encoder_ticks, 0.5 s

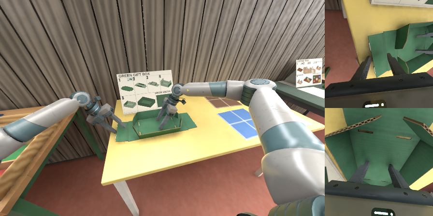R joints 95 44 -104 94 -68 58 -45, 650 -167 19, 3 46 -89, -100 6 0, 70. L joints 77 34 -73 88 98 -77 47, 665 86 32, -3 -48 -88, -5 -88 48, 59. Torso joints 554. Base. Head -17 35. Camera 137 -26 516, 78 -24 -58, -30 -95 0
3133,2548,860,3116,1277,2711,1540,70,2924,2431,1215,3045,3160,1169,2588,59,554,0,0,2048,1850,2447

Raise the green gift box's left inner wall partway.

3124,2544,854,3113,1269,2703,1540,70,2942,2423,1214,3045,3178,1171,2600,59,553,0,0,2048,1850,2447
